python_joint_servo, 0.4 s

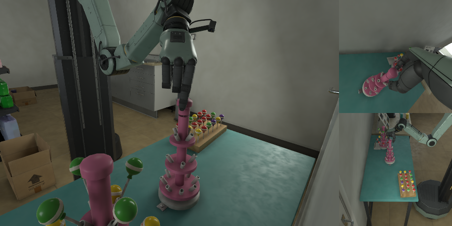R joints -16 19 109 -28 -101 39, 635 69 286, 0 0 -100, 81 -58 0, 27, tips 20 25 148, 20 89 150, 8 54 77, -14 51 68. Torso joints 794. Base. Camera 993 -219 418, -77 54 -35, 57 82 3
arm.servo_j([-0.273, 0.330, 1.906, -0.497, -1.767, 0.677])
arm.gripper.move(0.027)
arm.move_thumb(0.020, 0.025, 0.148)
arm.move_index(0.020, 0.089, 0.150)
arm.move_middle(0.008, 0.054, 0.077)
arm.move_ring(-0.014, 0.051, 0.068)
torso.move(0.794)
base.move(0.000, 0.000, 0.000)

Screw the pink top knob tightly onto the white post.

arm.servo_j([-0.307, 0.248, 2.027, -0.479, -1.782, 0.623])
arm.gripper.move(0.031)
arm.move_thumb(0.020, 0.022, 0.148)
arm.move_index(0.020, 0.091, 0.149)
arm.move_middle(0.008, 0.052, 0.088)
arm.move_ring(-0.014, 0.049, 0.079)
base.move(0.000, 0.000, -0.001)
